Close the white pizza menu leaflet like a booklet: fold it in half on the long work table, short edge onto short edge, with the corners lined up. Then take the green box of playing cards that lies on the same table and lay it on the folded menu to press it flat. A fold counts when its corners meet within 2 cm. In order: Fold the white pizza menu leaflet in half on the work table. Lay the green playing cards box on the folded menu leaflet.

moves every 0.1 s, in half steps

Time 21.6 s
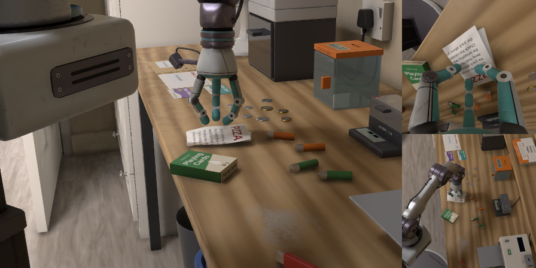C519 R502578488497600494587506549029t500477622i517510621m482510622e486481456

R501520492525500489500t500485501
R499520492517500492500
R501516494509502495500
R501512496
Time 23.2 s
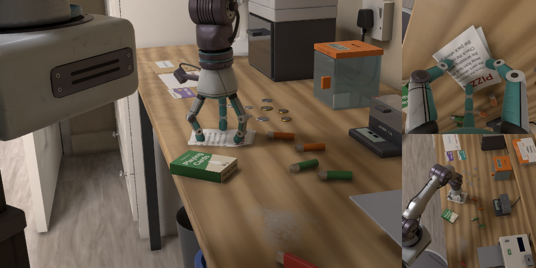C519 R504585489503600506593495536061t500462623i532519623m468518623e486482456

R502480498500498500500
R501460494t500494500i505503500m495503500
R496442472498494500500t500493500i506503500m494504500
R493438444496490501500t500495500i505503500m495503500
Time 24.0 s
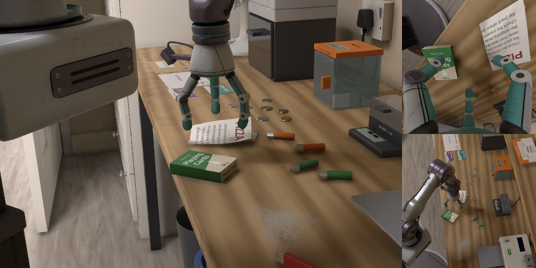C519 R501572466502600502588497547090t500448623i545526623m455526624e488463448

R488516407495490505500t500492500i508504500m493504500
R491520429496492503500
R493524450
R496524466498498502500
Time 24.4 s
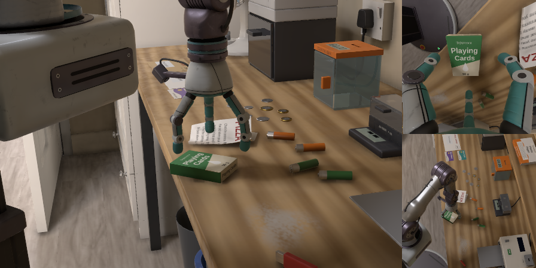C519 R499576453501600501586499551102t500442623i550529623m451529624e493463444

R498516482
hold
hold
hold
R501506496t500501500i499499500
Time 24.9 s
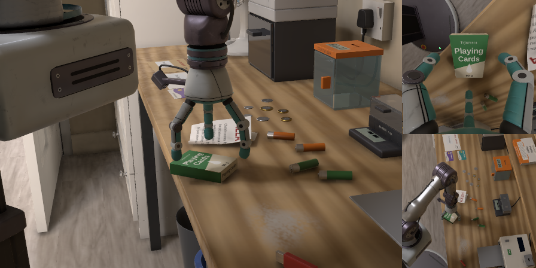C519 R499578452500600500586500551102t500442623i550529623m450529624e494465445

R501516494500498500500t500502500i500500499
R501526494t500506501i495497501m505497501
R501530496t500502500i498499500m502499500
R501530496t500503500i495497501m504498500
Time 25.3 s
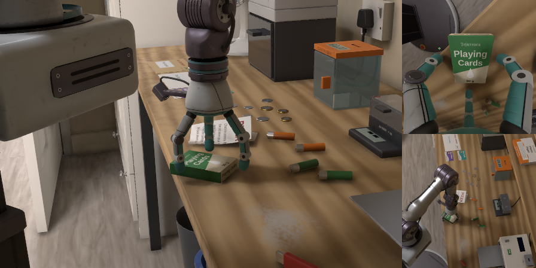C519 R499582451500600500585500552096t500446624i548527624m453527624e495469446

R500524498t500499499i500500499m500500499
R500514498t500503500i495497500m504498500
Rt500498500i502501500m498501500
Ri502501500m498501500
Rt500504500i495497500m504498500
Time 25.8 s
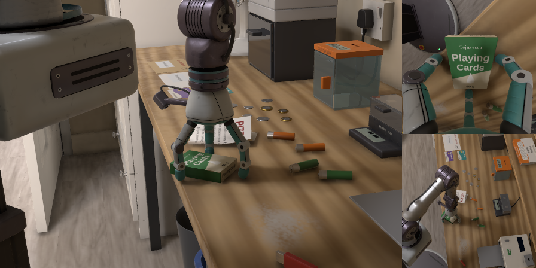C519 R499585451500600500585500552095t500445623i547527624m453527624e496472446

Rt500512500i491495500m509495500
Rt500512500i490494500
Rt500509500i490494500m509495500
Rt500505500i498499500m509495500
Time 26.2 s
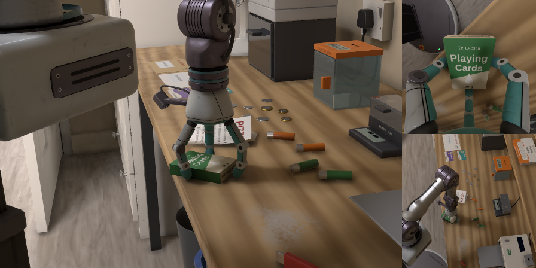C519 R499585451500600500585500552072t500457624i537521624m463521624e496472446

Ri502501500m509495500
Rt500495499i497498499m502499499
Rt500499499i489494498m505497498
Rt500505499i483490497m510494497
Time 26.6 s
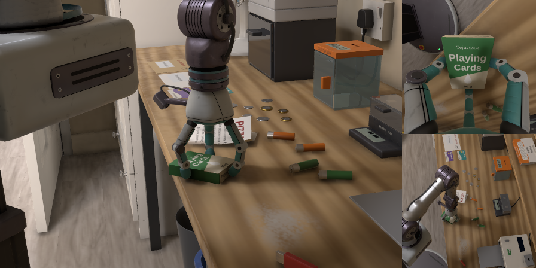C519 R499585451500600500585500552067t500455623i534519623m469518623e496472446

Rt500508500i485491497m511494497
Rt500514499i483490497m514492497
hold
Rm513492497
Ri483490496m513492497
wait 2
R500480498
R503460504500498500500
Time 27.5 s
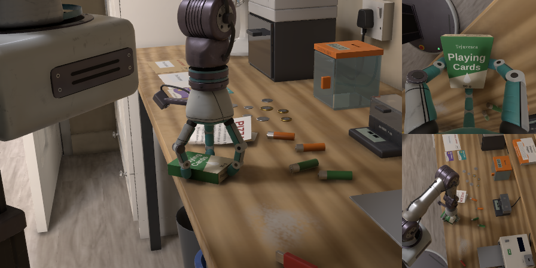C519 R499584451500600500585500552064t500456623i532519623m470517623e496471446

R507444523500490500500
R514442549500482500500
R520452572500474500500i484489496m512491497
R524468588500470500500i484489496m512491497
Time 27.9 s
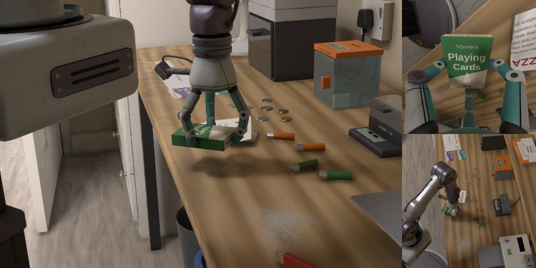C519 R501575457500600500581500559064t500456623i532519623m470517623e491463445

R527486597500468500500i484489496m512491497
R527500597502468500500i484489496m512491497
R523508586502474500500i484489496m512491497
R519512566502484500500i484489496m512491497
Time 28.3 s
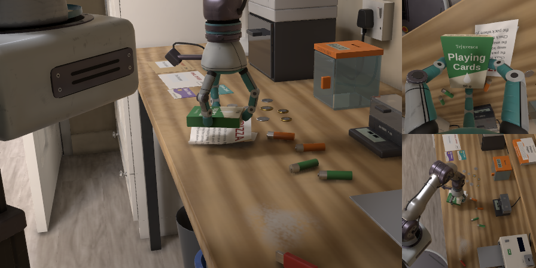C519 R506573479500600499565501576064t500456623i532519623m470517623e489470450

R514514547502490500500i484489496m512491497
R508514531i484489496m512491497
R504508516i484489495m512491496
Ri484489495m512490496
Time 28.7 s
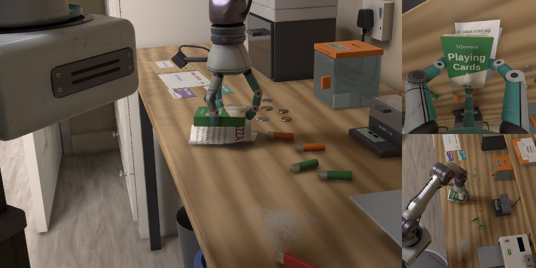C519 R508575486500600500561500579064t500456623i532519623m470517623e489477453

Ri484489496m512490497
Ri484489496m511490497
Ri484488496m511490497
R500504502i485488496m511490497
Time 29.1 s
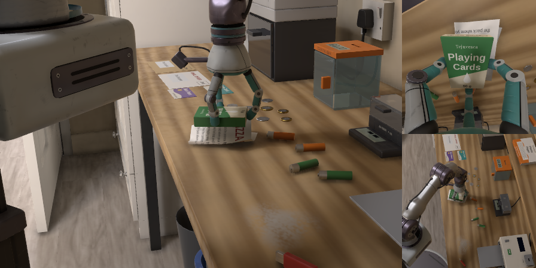C519 R508575486500600500561500579063t500456623i532519623m470517623e489477453

R501514506i485488496m511490497
R501522510i485488495m511490496
R503524510i485488495m511490496
R503522506i485488496m511490497
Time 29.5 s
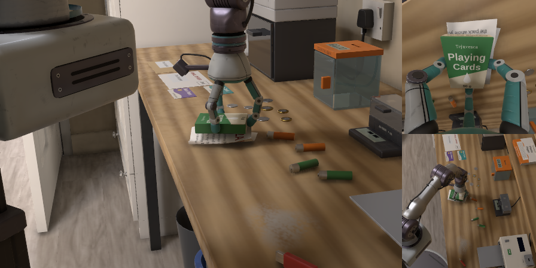C519 R509580489500600500561500579063t500456623i532519623m470517623e489481454

R502520500500502500500i485488496m511490497
R502514498500506500500i485488496m511489497
R502510498500510500500i485488496m511489497
R502508498502512500500i485488496m511489497
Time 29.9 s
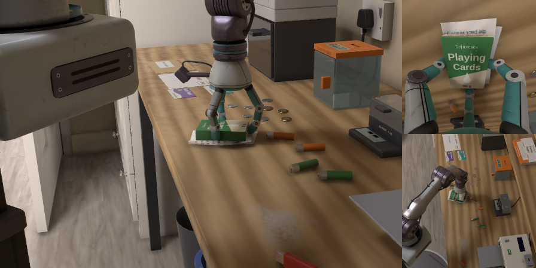C519 R509583489500600500565500576063t500456623i532519623m470517623e489485455

R501508496502512500500i485488496m511489497
R503506494500512500500i485488496m511489497
R503506496500510500500i485488496m511489497
R503504496500508500500i485488496m511489497
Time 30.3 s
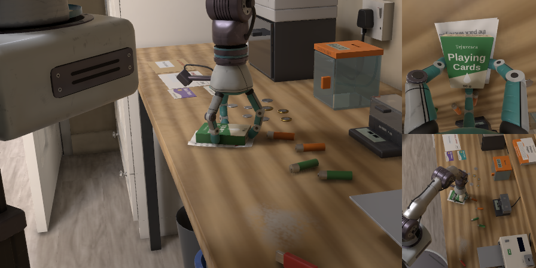C519 R510585488500600500570500571063t500456623i532519623m470517623e489486455

R502504498500506500500t500514499i485488496m511489497
R502502498500504500500i485488496m510489497
Rt500514498i485487496m510489497
Ri485487496m510489497
Rt500513498i486487496m510489497
Ri486487496m510489497
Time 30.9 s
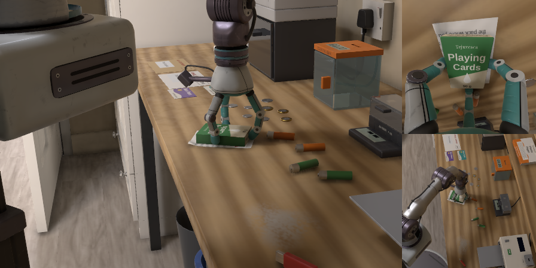C519 R510585488500600500572500569063t500456623i532519623m470517623e490487454

R500502498t500510499i489491497m508492498
Rt500503500i496497500m503497500
Rt500499500i501501500m499501500
Rt500497500i503502500m497502500
Rt500495500i504502500m495503500
Rt500492500i509505500m488507500
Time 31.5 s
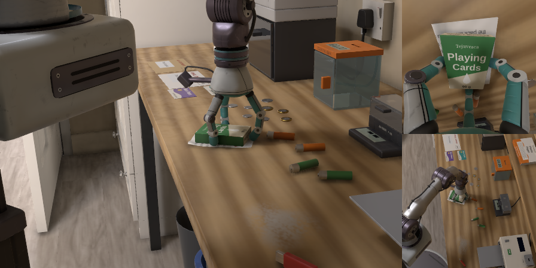C519 R510585488500600500572500569071t500452623i536521623m467519623e490487455

Rt500495500m490506500
Rt500501500i505503500
hold
hold
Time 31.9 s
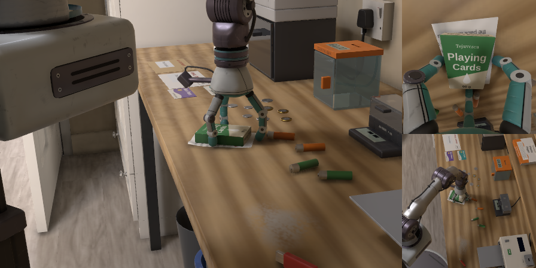C519 R510585488500600500572500569084t500451623i542524623m458524623e490487455

R502494498t500496500i505503500m495503500
R502478498
R500458498
R500434498t500492500i507504500m493504500
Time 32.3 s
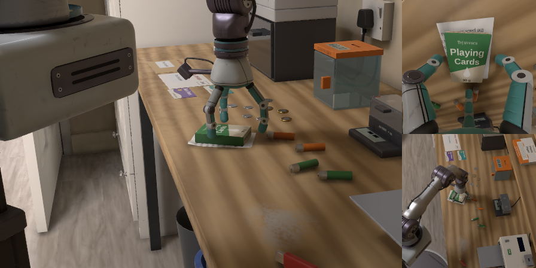C519 R510580488500600500572500569093t500447623i546527623m454527623e489484454

R499414496
R494402483500502500500t500495500
R484402470
R476416457
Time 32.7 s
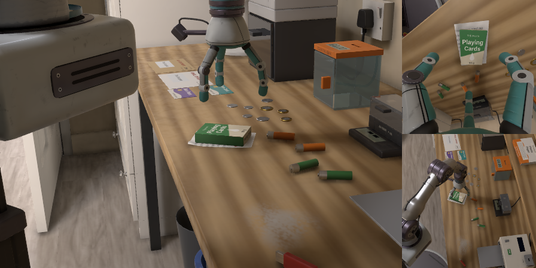C519 R508561485500600501573499569105t500441623i551530623m449530623e487467450

R474432453
R479452460
R484470472
R492486483
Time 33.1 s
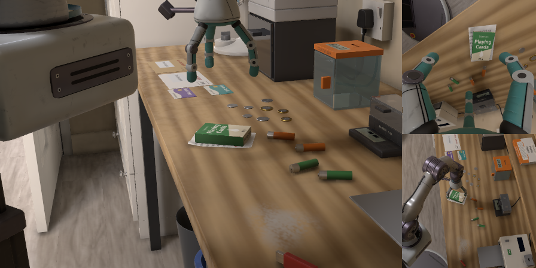C519 R503553478500600500573499569105t500441623i551530623m449530623e484455445

hold
hold
hold
hold
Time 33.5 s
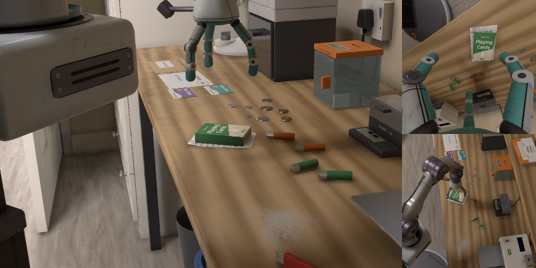C519 R503553478500600500573500569105t500441623i551530623m449530623e484454444

hold
hold
hold
hold
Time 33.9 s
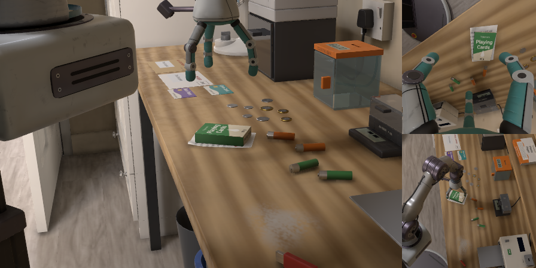C519 R503553478500600500573500569105t500441623i551530623m449530623e484454445

done
